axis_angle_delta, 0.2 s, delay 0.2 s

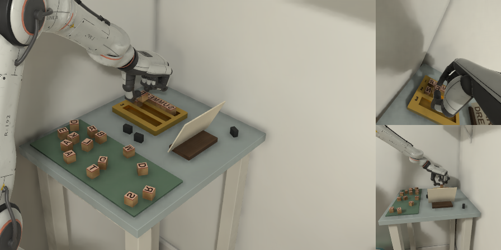R 743 137 54, 17 10 -98, 97 -21 15, 7, tips 25 47 154, 25 86 157, 9 64 89, -14 60 80, -31 59 72. Camera -270 -539 769, 74 38 -55, 49 -87 6

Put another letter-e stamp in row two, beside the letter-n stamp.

position: 0.0 -0.1 -0.4; rotation: -0.02 -0.68 -0.73 0.7; gripper: 0.0; thumb: 0.1 0.5 -0.2; index: 0.1 -0.5 -0.2; middle: 0.0 0.0 0.0; ring: 0.0 0.0 0.0; little: 0.1 -0.1 0.0
